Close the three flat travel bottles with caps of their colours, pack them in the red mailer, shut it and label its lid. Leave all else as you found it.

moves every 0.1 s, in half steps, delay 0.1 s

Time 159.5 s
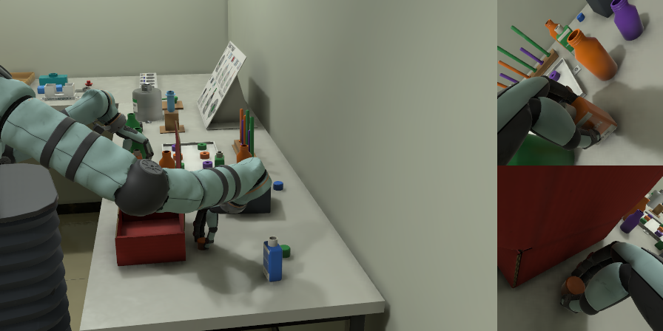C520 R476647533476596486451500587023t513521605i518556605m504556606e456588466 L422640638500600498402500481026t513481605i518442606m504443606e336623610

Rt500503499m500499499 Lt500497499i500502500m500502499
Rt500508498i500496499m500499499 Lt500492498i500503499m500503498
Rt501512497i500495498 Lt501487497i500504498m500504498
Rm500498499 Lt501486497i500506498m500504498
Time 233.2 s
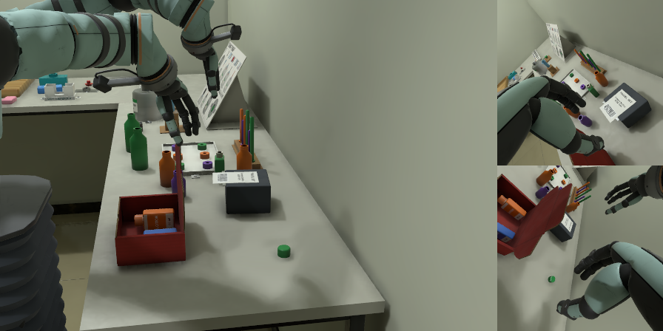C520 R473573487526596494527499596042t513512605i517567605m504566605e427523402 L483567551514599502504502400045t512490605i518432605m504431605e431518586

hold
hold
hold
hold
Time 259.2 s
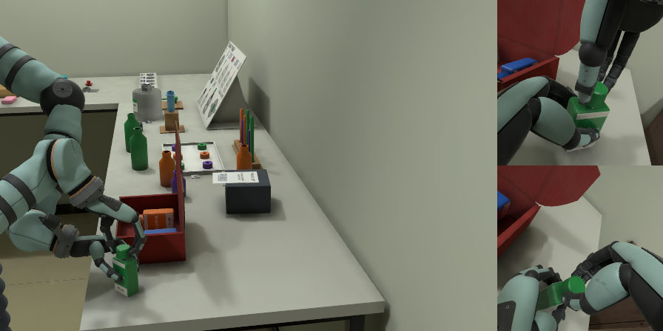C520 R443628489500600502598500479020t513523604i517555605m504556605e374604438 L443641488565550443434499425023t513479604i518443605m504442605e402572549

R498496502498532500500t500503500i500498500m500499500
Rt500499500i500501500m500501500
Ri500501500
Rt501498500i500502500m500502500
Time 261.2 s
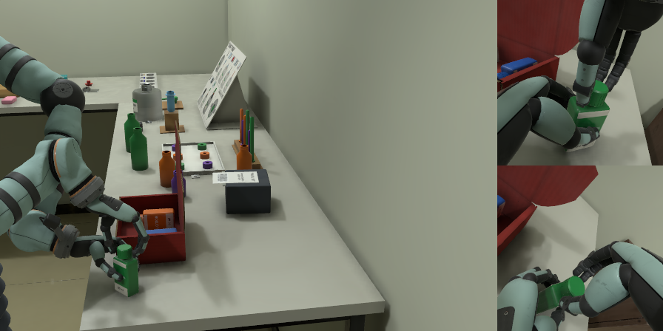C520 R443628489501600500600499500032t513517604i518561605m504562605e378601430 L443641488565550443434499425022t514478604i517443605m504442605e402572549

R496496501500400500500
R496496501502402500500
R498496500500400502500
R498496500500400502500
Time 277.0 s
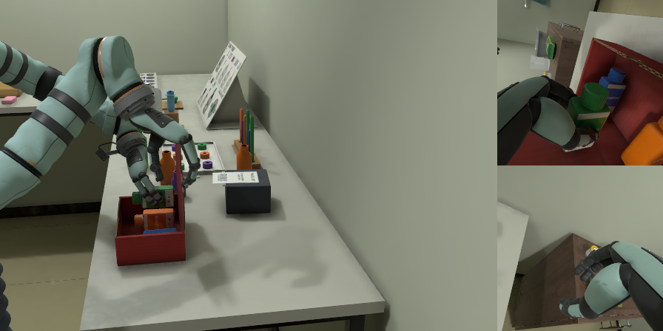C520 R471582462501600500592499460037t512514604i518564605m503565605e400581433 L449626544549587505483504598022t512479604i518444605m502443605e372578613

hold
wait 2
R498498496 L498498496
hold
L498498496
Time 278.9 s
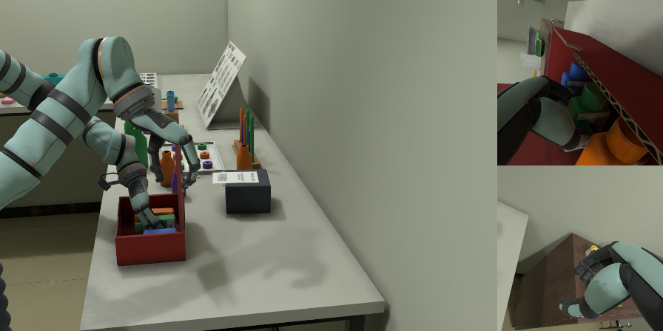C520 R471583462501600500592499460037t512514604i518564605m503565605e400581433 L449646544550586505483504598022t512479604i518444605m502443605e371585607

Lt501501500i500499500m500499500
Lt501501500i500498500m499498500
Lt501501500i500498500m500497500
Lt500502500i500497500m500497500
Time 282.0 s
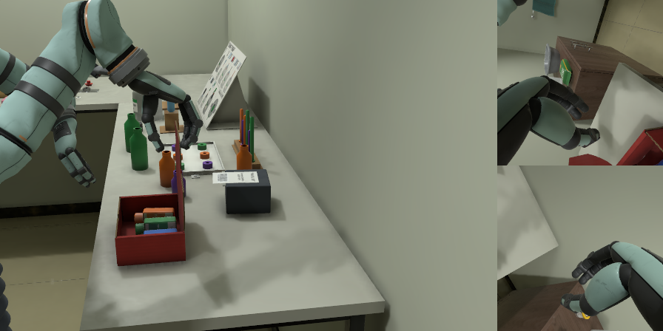C520 R471567459510597478592499539025t513520604i518558605m503559605e404569420 L422600509550586506483503598025t513480605i518441606m503441605e381585596

R498496500
hold
hold
L498498500
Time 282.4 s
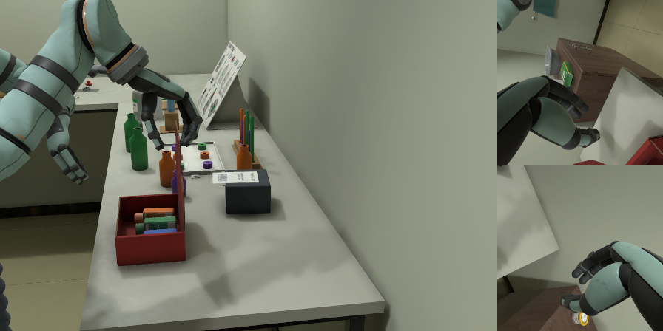C520 R471567459512597478590499543026t513520604i518558605m503559605e404569419 L421599507550586505483504598026t513480605i518441606m503441605e383585595

hold
B502503502
B509513506
B518525512
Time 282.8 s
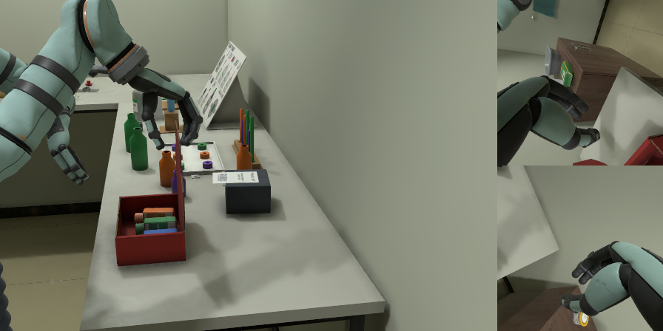C520 R472566460512597478590498543026t513520604i518558605m503559605e404569420 L421598508550586506483503598026t513480605i518441606m503441605e383585595

B525536516
B529541519
B529541519
B525536517
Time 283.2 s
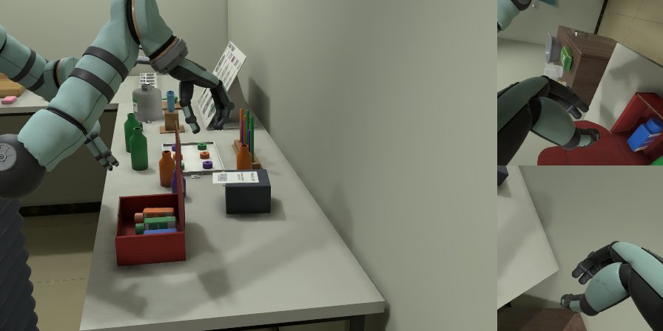C520 R488567490513597478588500548026t513520604i518558605m503559605e422569445 L434599534549587508477504597026t513480605i518441606m503441605e389585618

B518526512
B509513506
hold
hold
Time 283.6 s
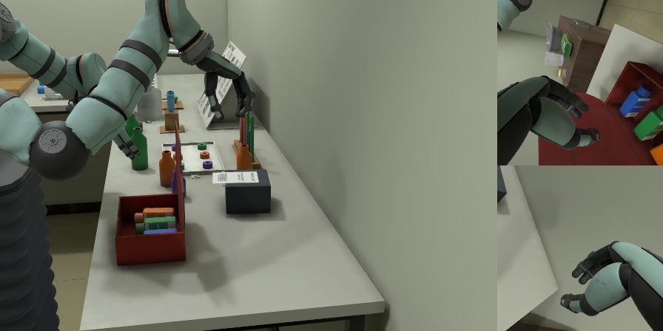C520 R492566500514597479586499550026t513520604i518558605m503559605e427570453 L437599543549586509475504597026t513480605i518441606m503441605e392586626

R498496496500500500500
hold
hold
hold
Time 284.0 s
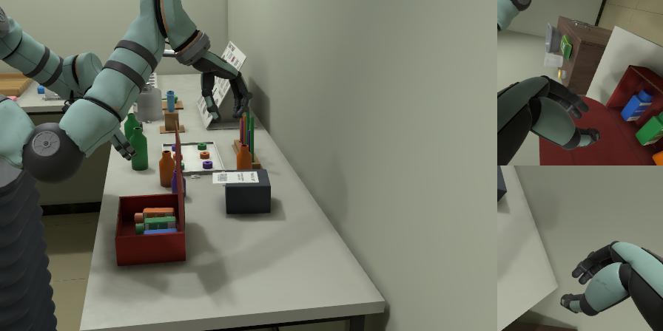C520 R492567499513597479586499550026t513520604i518558605m503559605e428569454 L437599542549587510475504597026t513480605i518441606m503441605e392585626

R496496501
hold
hold
R478510499496484497500 L504478512502504498500
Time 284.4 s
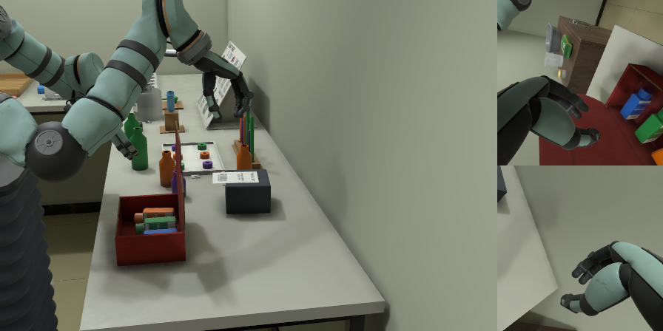C520 R491566499514597479586499550026t513520604i518558605m503559605e428569454 L437599542549586510475504597026t513480605i518441606m503441605e392585627

R456528502491466493500 L514458528502508498500
R434542502489450489500 L521438542502512498500
R415552501486436488500 L527420551503514496500
R405560498486430484500e423568451 L527412555505516493500
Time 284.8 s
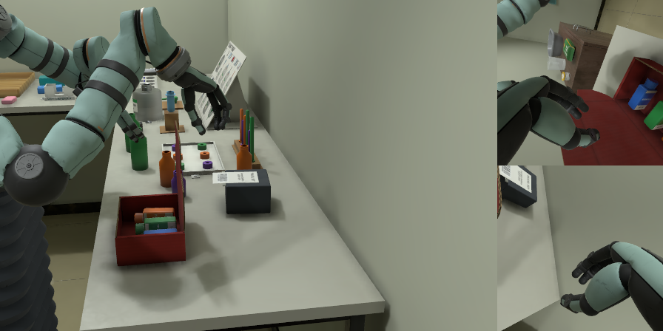C520 R478576500529593478563499578026t513520604i518558605m503559605e418579444 L442586551552585507483502599026t513480605i518441606m503441605e395573636

R403564498488426481500e410572457 L529410557505516493500
R403564496491424479500e400566458 L530410559503516494500e497434539
R403564496493426479500e392558459 L530410559503516494500e492440533
R405566496497426478500e387548464 L532410558503518494500e493442527
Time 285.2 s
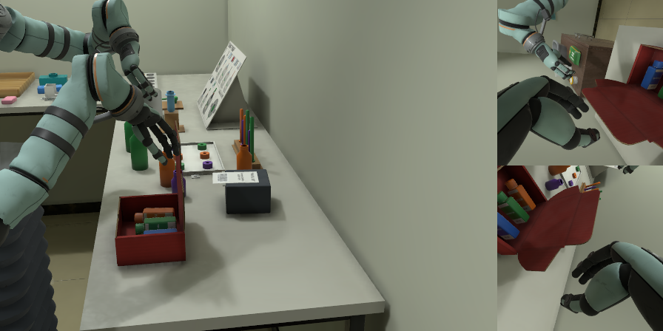C520 R461588499550586492518499598026t513520604i518558605m503559605e402591437 L448569562557582503494500600026t513480605i518441606m503441605e394561643

R409564498501424478500e385538470 L532416558505520491500e495450521
R419566498505424477500e399528481 L527436553504526487500e492476513
R436566502507426479500e424518490 L521464542504536483500
R463562511510432483500e466510502 L515512526505552477500
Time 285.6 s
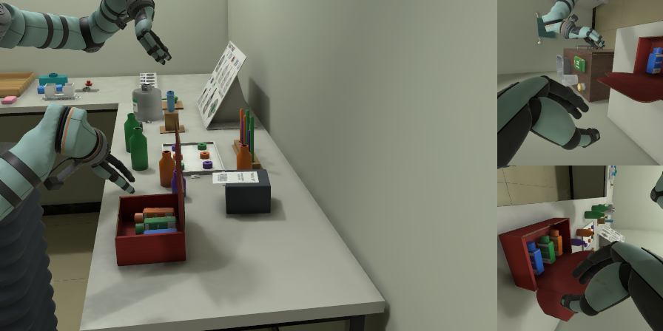C520 R441604500560574531455499589026t513520604i518558605m503559605e374601430 L455552575564576492517496598026t513480605i518441606m503441605e392551648

R490556517510440485500e504506512 L510554513507566473500
R509550521508448487500e529504519 L506580503502570469500
R519544520509452489500e543500523 L503590496498570468500
R519540520511456491500 L501586494494566470500
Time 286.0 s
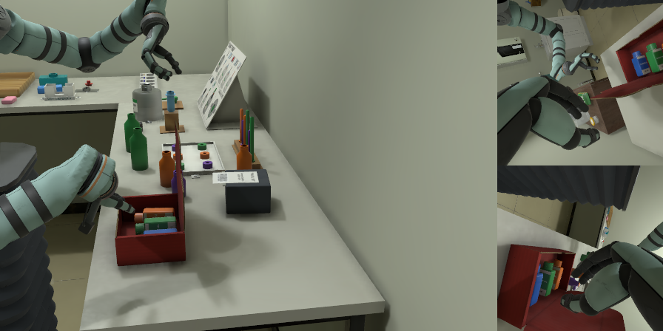C520 R442616506548565559422500563026t513520604i518558605m503559605e378602434 L457568576566562457562486577026t513480605i518441606m503441605e390568643

R516536518509460493500 L501578494493560475500
R512528513507470495500 L499560494493546481500
R507518507504482498500 L499538496494532487500
R502506504502490498500 L500518498497516492500
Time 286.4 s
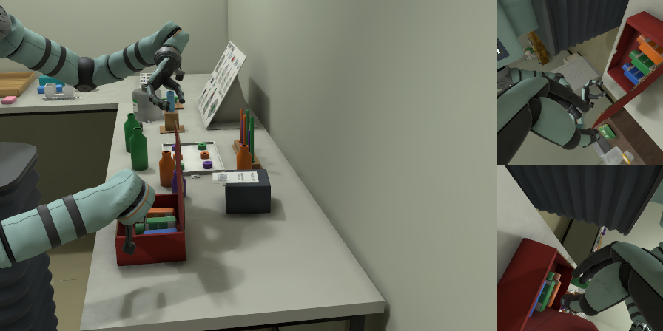C520 R444623509535559573410499544026t513520604i518558605m503559605e385601438 L458581574555550433583480553026t513480605i518441606m503441605e390576638

L498502498500504498500
hold
hold
hold
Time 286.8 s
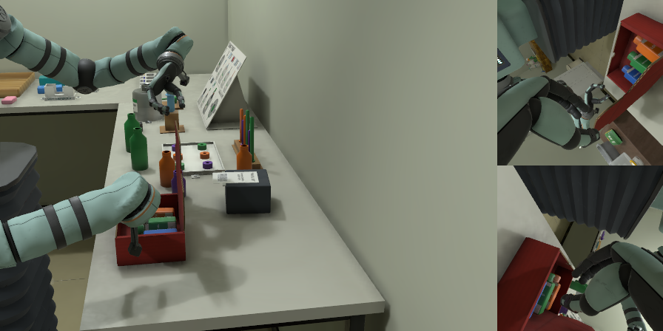C520 R444623509533558574409500541026t513520604i518558605m503559605e387601439 L458582573553548430584479549026t513480605i518441606m503441605e390577637

hold
R500498500 L500498502
R500498502
L498496502
hold
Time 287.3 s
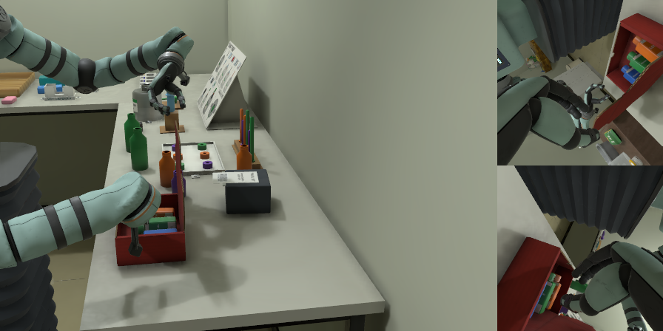C520 R445623510534558574409500541026t513520604i518558605m503559605e387601439 L458582574553548430584479549026t513480605i518441606m503441605e391576637

hold
hold
R501506504 L500506484
R501516508 L502516471
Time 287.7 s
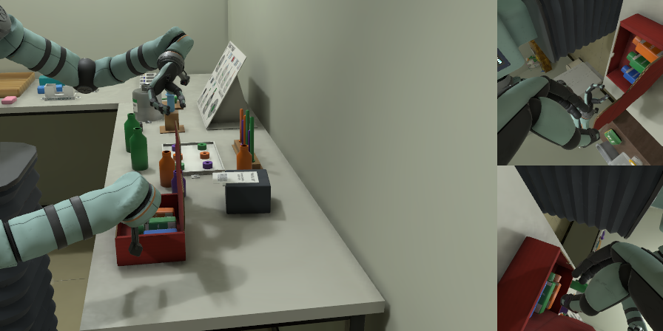C520 R445623510534558574409500541026t513520604i518558605m503559605e387601439 L458582574553548430584478549026t513480605i518441606m503441605e391576637

R503520508 L504520465
R503520508 L503520463
R501520510 L504518465
R501516508 L504516469
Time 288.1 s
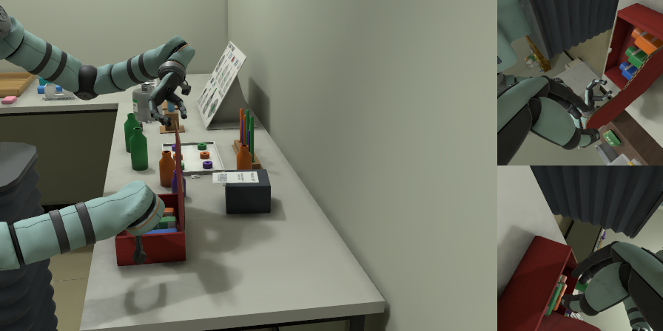C520 R446629512533558574409500541026t513520604i518558605m503559605e388602443 L460588565553548430584479549026t513480605i518441606m503441605e393581631

R501512504 L503514473
R498510502 L501512476
R498508500 L499510478
R498506500 L499508480t500497500i500505500m500503500
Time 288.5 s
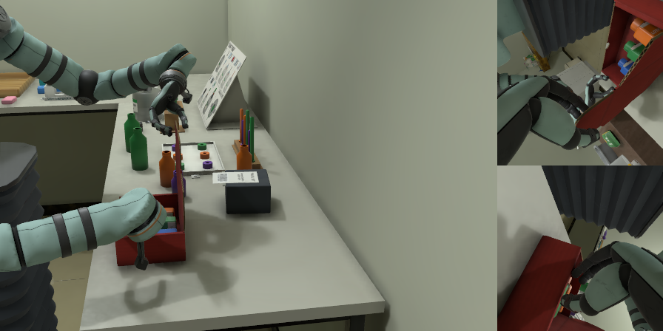C520 R446632513534558574409500541026t513520604i517558605m503559605e388603444 L460592559553548430584479549026t513480605i518441606m503441605e394583627

L501504490t500494500i500507500m500505500
Ri501501501 Li500507499
Lt500495500i500507499m500505500
Lt500495500i500506500m500505500
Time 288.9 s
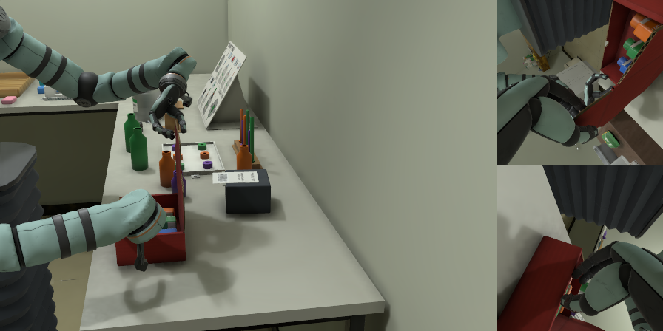C520 R446632513533558574409500541026t513520604i517558605m503559605e388603444 L461592558553548430584479549015t513475605i518448605m503446605e394583626

Lt500495500m500505500
Ri502501500 Lt500495500i500505500m500505500
Lt500498500i500502500m500505500
Lt500501500m500505500
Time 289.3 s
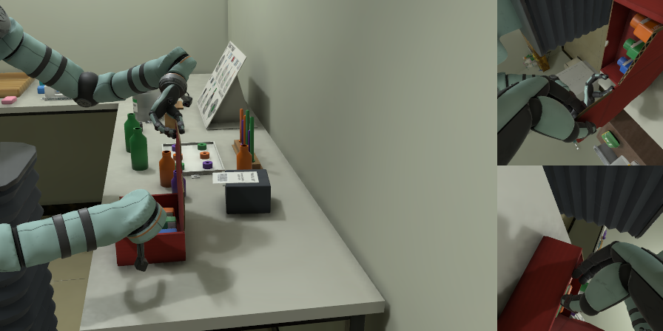C520 R446632513533558574409500541026t513520605i517558605m503559605e388603444 L461592558553548430584479549005t513470605i518452606m503452606e394583626

Ri502502501 Lt500495498i499505498m500501499
Lt501488496i499509497m501502498
Lt502482493i499512495m501503497
Li499512495m500505497
Lt501486495
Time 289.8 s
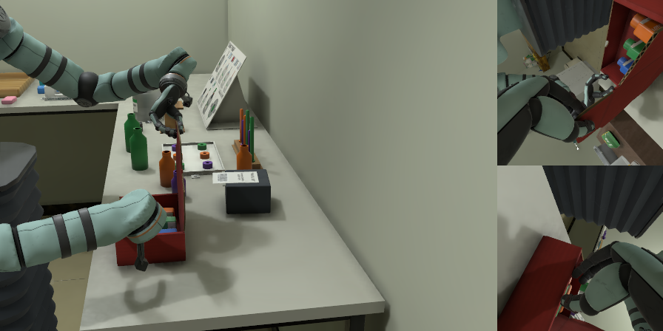C520 R446632513533558574409499541026t513520605i517558605m503559605e388603444 L461592558553548430585479549001t513467604i518454606m504453605e394583626

Lm500505498
hold
hold
Ri502502500
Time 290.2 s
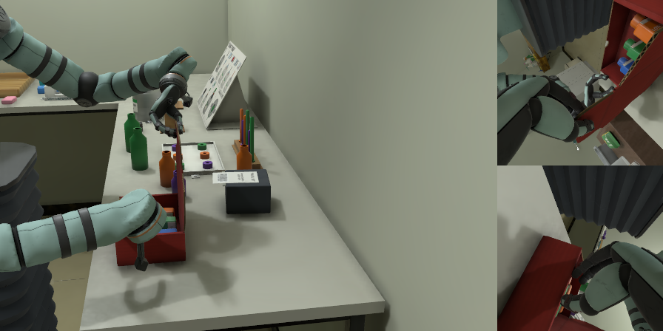C520 R446632513533558574409499541026t513520605i518558605m503559605e388603444 L461592558552549430585479549000t513467604i517454606m503453605e394583626

L498496498502500498500
L494498497508502485500
L488500498517504472500
Ri502502501 L484502498521508463500
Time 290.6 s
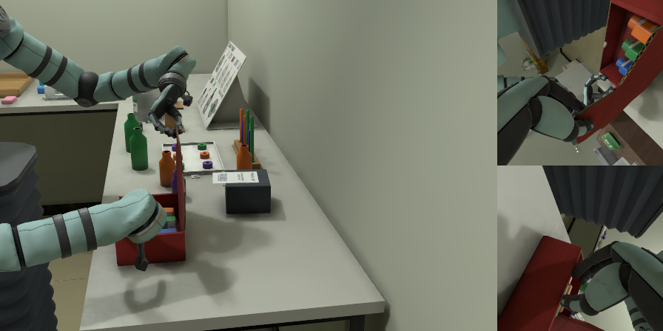C520 R446632513533558574409499541026t513520605i518558605m503559605e388603444 L460593558555547431584470546000t513467604i517454606m503453605e393584626

L481504496525508457500e480520499
L481506494528506454500e475526497
Ri502503501 L481510494530504454500e473526497
L483514494531500456500m500502499
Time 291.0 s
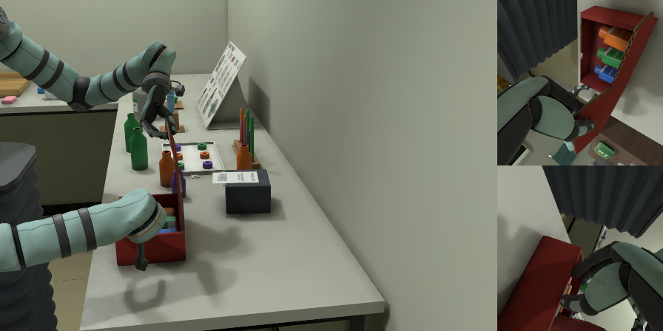C520 R446632513533558574409499541026t513520605i518558605m503559605e388603444 L456593557564542435573441534000t514467604i517454606m503455604e390587627

L487516496529498456500
L487520496528496454500
L489522495528492454500t499486494m500500501e453544476
L491522495526488454500m500501500e446548469
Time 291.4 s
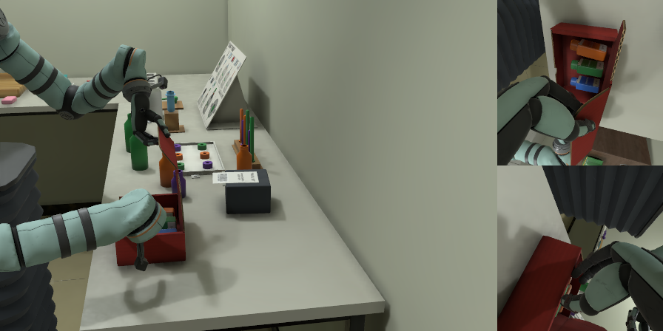C520 R446632513534558574409499542026t513520605i518558605m503559605e388603444 L453596557576531443548414518000t514468604i517456605m503457603e382593625

L492524497526486454500e440546469
Ri502504501 L494526497524488455500t500484494i500507497e436540474
L498528496522490453500
L502530498522490451500
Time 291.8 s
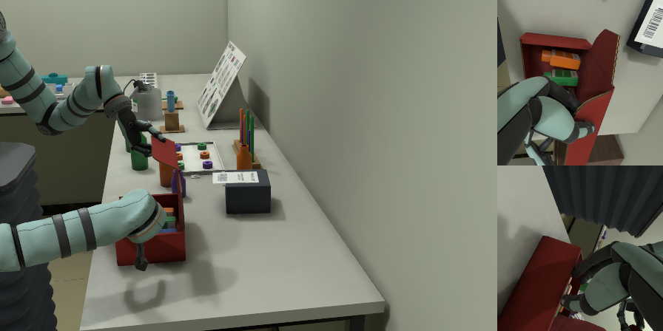C520 R446632513534558574409499542026t513520605i518558606m503559605e388603444 L452600557589508456509400500000t513470604i517458604m503457603e366604619

Ri501504500 L504528499520492451500
R500504500498500500500 L504526499518494455500
L504524499517496460500t500488496i500505498
L504518499511498474500t500496499i500502499
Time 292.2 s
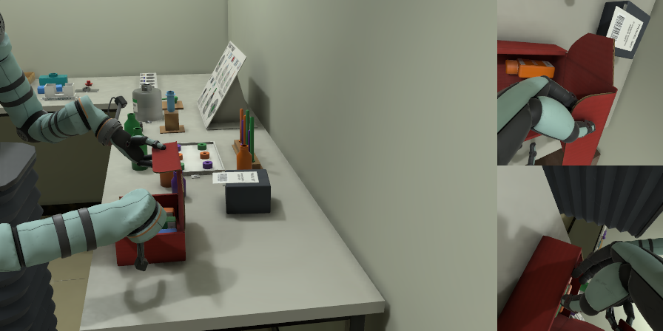C520 R446632513533559574409499542026t513520605i518559605m503559605e388603444 L453604557590482460474405485000t513469604i518457605m503457603e357607618

Lt500501500i499500500
L498498498496500513500t499502500i500499500m500498500
L496488499488502532500t499501499i500498500m500497500e518498498
Ri502503501 L496480499482504547500t499500499i500497500m500496500
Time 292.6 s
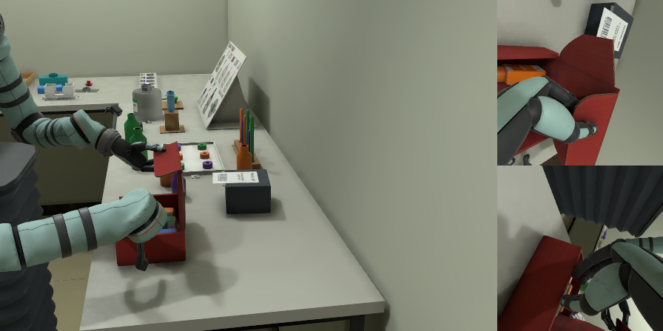C520 R446632513533559574409499542026t513520605i518559605m503559605e388603444 L453605557590481460473405485004t514474605i518457605m503457603e358607618

L496474499479508555500t499502499i500492500m500493501
L498470498475510558500t499502499i500491500m500492501
L500470500475512558500t499502500i500492501m500493502
R496500499 L501470504475514556500
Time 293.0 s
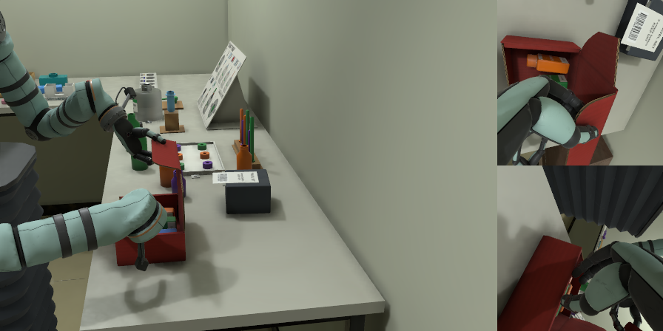C520 R446632513533559574409499542026t513520605i518559605m503559605e388603444 L452601557590507457507400500014t513477604i518451604m503450604e367604618

R496496499 L495470511476514549500m500498501e556462527
R496484499i501502501 L475472521484508530500t500498500i500499500
R495470495 L456474534492502515500t500501500i500497500m500497500
R500456486500498498500i499499500 L454478546492498517500t500502500i500495500m500495500
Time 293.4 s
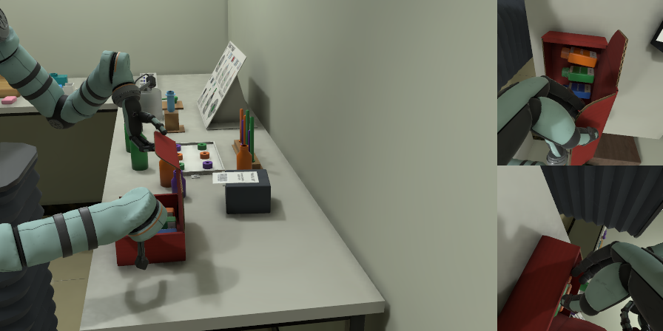C520 R446630513533559574409499542027t513520605i519561606m503559605e388602442 L449595560580528446541410514018t512477605i518446605m503446605e375596627

R511448474498494500500i499498499 L461482557490494530500i500496500m500496500
R523442461496490502500i499498499 L479488571482490549500e498446563
R534438453496488502500 L498494579474486566500e508438560
R545440458496488501500i500499500 L514502575469484573500e516442546
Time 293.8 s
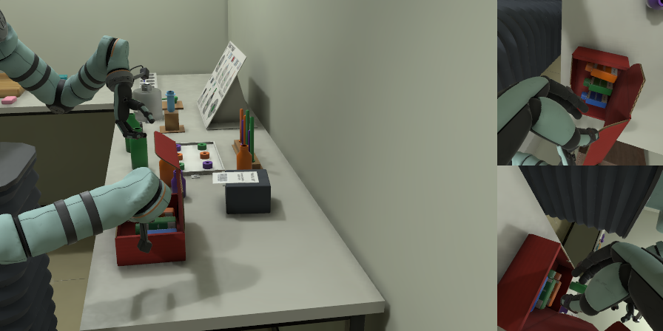C520 R449620507530560574407500538026t513520605i518559605m503559605e393597437 L442593571575540447559422523025t512479605i518442605m503442605e373589638

R552444469496486501500 L527512567467482571500e524454527
R561454490496486501500 L545530549466484565500e540472499
R567466507496488501500 L558546529467486559500e557488475
R558476513496492501500 L550544516474488546500
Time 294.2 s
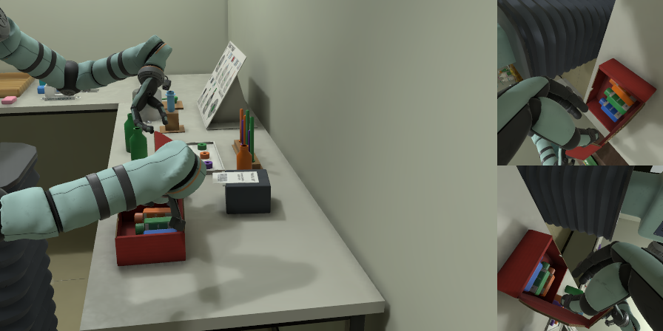C520 R463608501521563575404500527026t513520605i518558605m503559605e412582438 L449599586550562440585477548025t512479605i518442605m503441605e382578642

R539484509498496500500 L535532508484490530500
R517490504498498500500 L516514502492494515500
hold
hold
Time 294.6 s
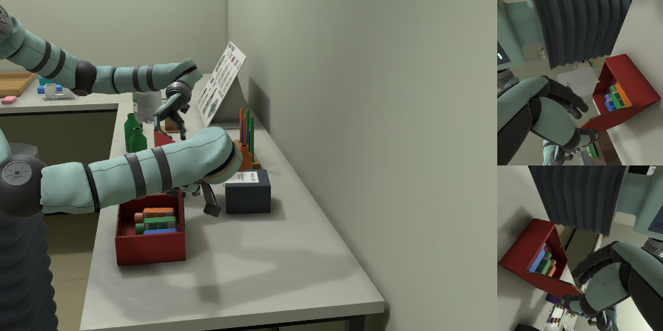C520 R470605503517564574403499523026t513520605i518558605m503559605e418578442 L456605588541564435584501554025t512479605i518442605m503441605e387578638

L496496499502500498500
hold
hold
hold
